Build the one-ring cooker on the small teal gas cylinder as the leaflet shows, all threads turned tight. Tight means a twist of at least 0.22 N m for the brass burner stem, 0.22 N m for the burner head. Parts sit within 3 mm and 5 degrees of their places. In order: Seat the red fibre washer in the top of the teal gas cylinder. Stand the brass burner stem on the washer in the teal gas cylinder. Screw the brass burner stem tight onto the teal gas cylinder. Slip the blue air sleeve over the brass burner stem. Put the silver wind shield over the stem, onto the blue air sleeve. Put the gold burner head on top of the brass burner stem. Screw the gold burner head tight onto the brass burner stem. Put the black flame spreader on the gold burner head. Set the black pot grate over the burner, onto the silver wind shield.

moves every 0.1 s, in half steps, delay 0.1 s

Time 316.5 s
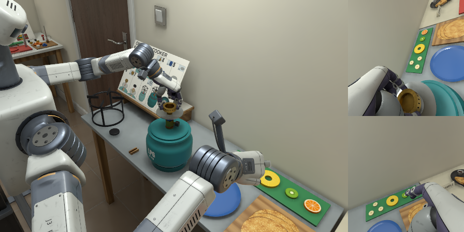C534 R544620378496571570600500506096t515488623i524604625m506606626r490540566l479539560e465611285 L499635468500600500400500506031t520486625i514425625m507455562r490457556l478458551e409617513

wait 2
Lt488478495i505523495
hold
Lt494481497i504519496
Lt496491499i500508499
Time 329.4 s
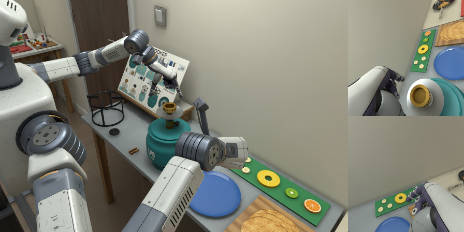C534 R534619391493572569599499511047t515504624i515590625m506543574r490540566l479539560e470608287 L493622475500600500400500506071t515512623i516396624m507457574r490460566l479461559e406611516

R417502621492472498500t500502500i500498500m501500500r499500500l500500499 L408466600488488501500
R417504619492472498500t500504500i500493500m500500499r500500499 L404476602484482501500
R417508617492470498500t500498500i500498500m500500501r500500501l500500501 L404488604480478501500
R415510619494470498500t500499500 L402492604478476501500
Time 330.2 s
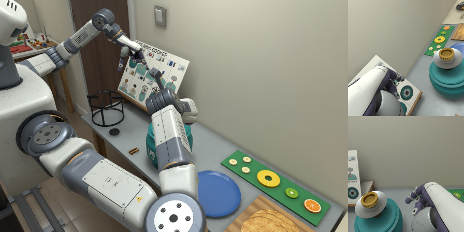C534 R501622435471579555588500547042t515508624i515586625m506544574r490540566l479539560e505596315 L458613511504598480402501482071t515512623i516396624m507457574r490460566l479461559e365614530

R417526617494472494500e563468654 L400516606476470493500
R415532617494472496500 L400518604475470491500
R415538615494470494500 L402522602473468490500
R415542613494470496500 L402524602473468490500
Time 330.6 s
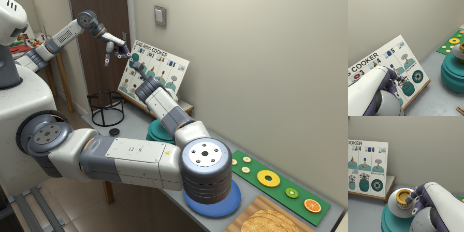C534 R485627457464582545578500563042t515508624i515586625m506544574r490540566l479539560e518590344 L439616530514593466407501464071t515512623i516396624m507457574r490460566l479461559e341616528

R416546609496472494500e509502652 L402528600473466488500
R418552607496472494500 L404532598475464485500
R418560605496472494500 L409534590475464481500
R420568603496472494500 L421534579477466481500
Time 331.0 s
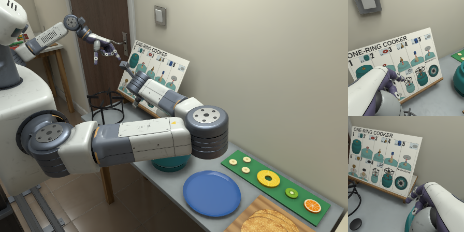C534 R469636477459585534565500576042t515508624i515586625m506544574r490540566l479539560e520590373 L421620548530584455417500445071t515512623i516396624m507457574r490460566l479461559e320614521

R422576597498472494500 L439534558479468481500
R425584593498472494500 L458532539481472483500
R429594586498474494500e454546609 L477522519487480489500e471458480
R435602578498476494500e450548597 Le487478491
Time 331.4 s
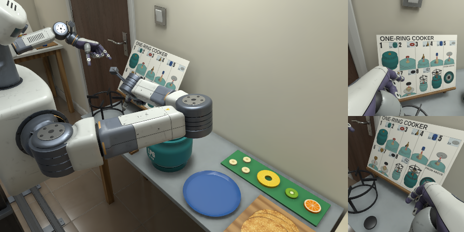C534 R453650496457587524549500587042t515508624i515586625m506544574r490540566l479539560e514597398 L409626560549573452430500428071t515512623i516396624m507457574r490460566l479461559e306604513

R440612568498478494500 L500502502
R447620557498478494500
R458618543500482494500
R468610530500486496500
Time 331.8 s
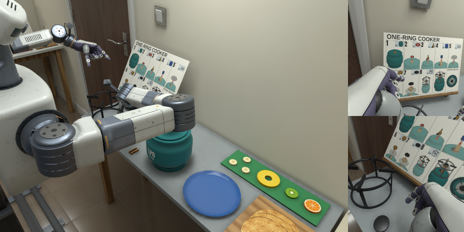C534 R441670509457589515535501594042t515508624i515586625m506544574r490540566l479539560e504607415 L409627561553571453433500426071t515512623i516396624m507457574r490460566l479461559e305602512

R477596517
R485578509
R492548504
hold
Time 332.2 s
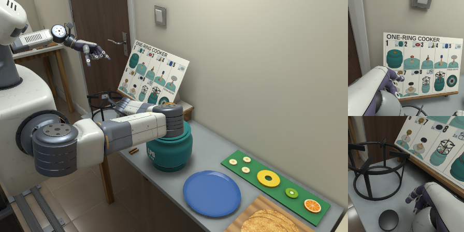C534 R436689513458590512529501596042t515508624i515586625m506544574r490540566l479539560e497619420 L409627561553571453433500426071t515512623i516396624m507457574r490460566l479461559e305602512

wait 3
R502500500
hold
R504500500
hold
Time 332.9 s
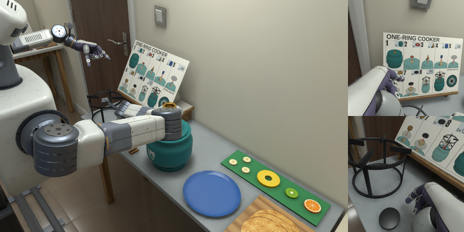C534 R436691513458590513529500596042t515508624i515586625m506544574r490540566l479539560e496621420 L409627561553571453433500426071t515512623i516396624m507457574r490460566l479461559e305602512

R502500500
hold
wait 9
R486512505
R475526510
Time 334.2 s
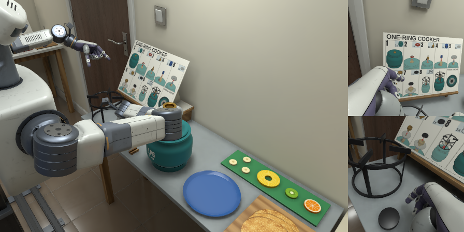C534 R436691513458590513529500596042t515508624i515586625m506544574r490540566l479539560e496621420 L409627561553571453433500426071t515512623i516396624m507457574r490460566l479461559e305602512

R463538512
R467540512
R474538508502500500500
R486532505
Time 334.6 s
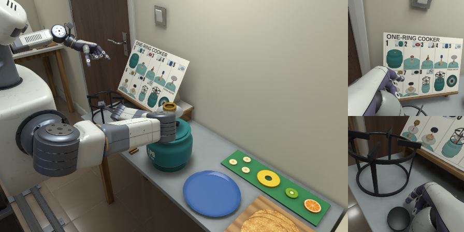C534 R430698515458590512529500596042t515508624i515586625m506544574r490540566l479539560e492626423 L408627561553571453433500426071t515512623i516396624m507457574r490460566l479461559e305602512

R494520500
hold
hold
R500500500
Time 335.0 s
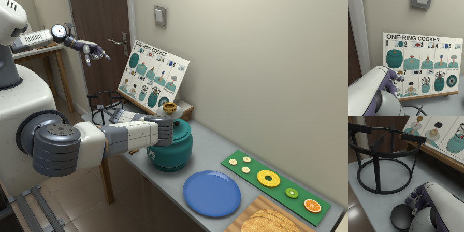C534 R429701516458590513529500596042t515508624i515586625m506544574r490540566l479539560e489630423 L409627561553571453433500426071t515512623i516396624m507457574r490460566l479461559e305602512

hold
hold
hold
R498500500
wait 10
Rt500505500i500494500
hold
Rt500505500i500494500
Rt500504500i500495500
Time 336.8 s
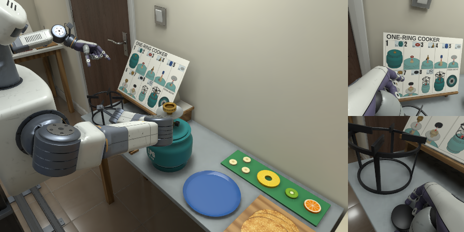C534 R428701515458590513529500596036t515511624i515581625m506544574r490540566l479539560e489630423 L409627561553571453433500426071t515512623i516396624m507457574r490460566l479461559e305602512

Rt500503500i500495500
Rt500503500i500495500
Rt500499500i500499500
Rt500505500i500496500m500500499r500500499l500500499
Rt500509499i500492499m500500497r500500497l501500497
hold
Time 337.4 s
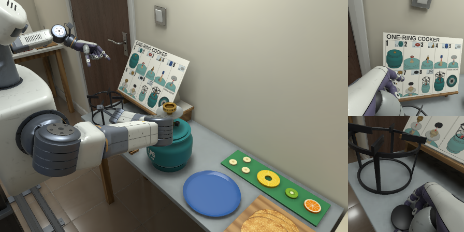C534 R428701516458590513529500596031t515514624i515576625m506544574r490540565l479539559e489630423 L409627561553571453433500426071t515512623i516396624m507457574r490460566l479461559e305602512

Rt500510499i501491499m500500497r500500497l501501497
Rm500500497r500500497l501500497
Rm500500497r500500497l500500498
Rm500500497r500500497l500500498
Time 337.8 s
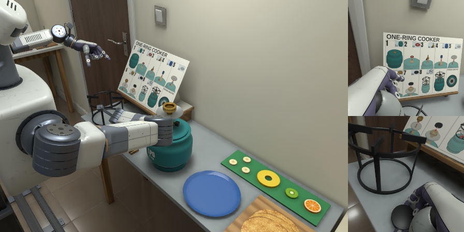C534 R428701516458590513529500596030t515515624i515576625m506544570r490540561l479539555e489630423 L409627561553571453433500426071t515512623i516396624m507457574r490460566l479461559e305602512

hold
Rm500500497r500501497l500501498
hold
Rm500500497l500501498
Rr499501499
hold
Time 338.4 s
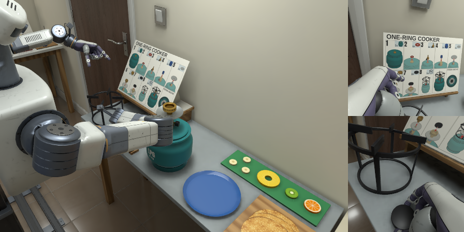C534 R428701515458590513529500596030t515515624i515576625m506544564r490541557l479541552e489630423 L409627561553571453433500426071t515512623i516396624m507457574r490460566l479461559e305602512

Rm500501499r500501499l500501499
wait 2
R500488500r499501499
R500466500
R502436500
R506412498
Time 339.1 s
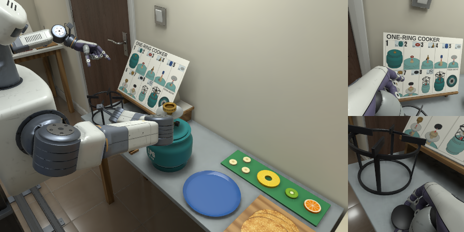C534 R428699515458590513529500596031t515515624i515576625m506545563r490543556l478542551e490629423 L409627561553571453433500426071t515512623i516396624m507457574r490460566l479461559e305602512

R512390493
R517374489e536404494
R525368484e539396484
R533366480e540398472
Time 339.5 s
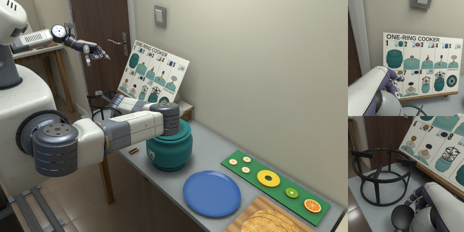C534 R430680514458590514529499596031t514515624i515576625m506545563r490543556l478542551e496616423 L409627561553571453433500426071t515512623i516396624m507457574r490460566l479461559e305602512

R544368471
R554374465
R564380458
R571388456
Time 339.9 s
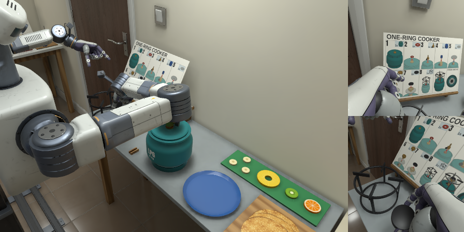C534 R438656510458590514530499596030t514515624i515576625m506545563r490543556l478542551e503598416 L409627561553571453433500426071t515512623i516396624m507457574r490460566l479461559e305602512

R581398449
R589406445
R596418438498498500500
R600428434
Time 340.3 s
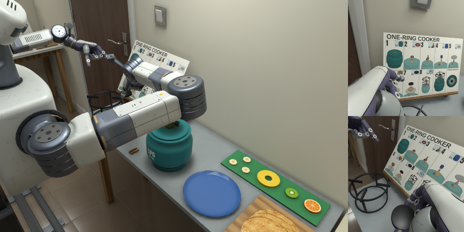C534 R453636500458590514530499596030t514515624i515576625m506545563r490543556l478542551e511586401 L409627561553570453433500426071t515512623i516396624m507457574r490460566l479461559e305602512

R606442432
R610450429
R612464429t502509499e518504401
R614474427
